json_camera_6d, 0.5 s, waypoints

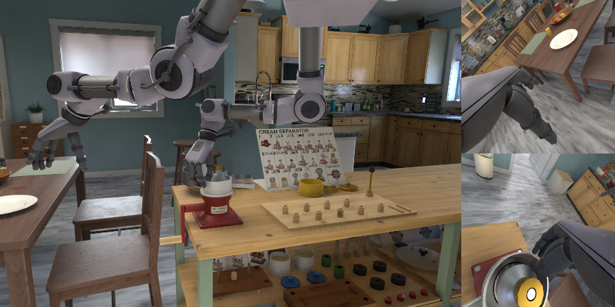R -85 94 1060, 10 95 31, -57 31 -76, 14, tips 15 32 124, 22 60 126, 5 61 125, -11 40 66, -27 38 59. L -443 32 851, -1 98 19, 97 5 -22, 96, tips 15 12 123, 26 -105 124, 5 -106 125, -16 -106 122, -40 -102 103. Base. Camera 1241, 0 -98 -19
{"right": {"position": [-0.085, 0.094, 1.060], "rotation": [0.817, 0.097, -0.569, -0.568, 0.310, -0.762], "gripper": 0.014, "thumb": [0.015, 0.032, 0.124], "index": [0.022, 0.060, 0.126], "middle": [0.005, 0.061, 0.125], "ring": [-0.011, 0.040, 0.066], "little": [-0.027, 0.038, 0.059]}, "left": {"position": [-0.443, 0.032, 0.851], "rotation": [0.225, -0.183, 0.957, 0.974, 0.048, -0.220], "gripper": 0.096, "thumb": [0.015, 0.012, 0.123], "index": [0.026, -0.105, 0.124], "middle": [0.005, -0.106, 0.125], "ring": [-0.016, -0.106, 0.122], "little": [-0.040, -0.102, 0.103]}, "base": [0.000, 0.000, 0.000]}

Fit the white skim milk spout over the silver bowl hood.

{"right": {"position": [-0.085, 0.069, 1.055], "rotation": [0.809, 0.105, -0.578, -0.579, 0.312, -0.753], "gripper": 0.017, "thumb": [0.015, 0.030, 0.124], "index": [0.021, 0.060, 0.126], "middle": [0.005, 0.061, 0.125], "ring": [-0.011, 0.040, 0.066], "little": [-0.027, 0.038, 0.060]}, "left": {"position": [-0.443, 0.032, 0.852], "rotation": [0.225, -0.184, 0.957, 0.974, 0.047, -0.220], "gripper": 0.096, "thumb": [0.015, 0.012, 0.123], "index": [0.026, -0.105, 0.124], "middle": [0.005, -0.106, 0.125], "ring": [-0.016, -0.106, 0.122], "little": [-0.040, -0.102, 0.103]}, "base": [0.000, 0.000, 0.000]}
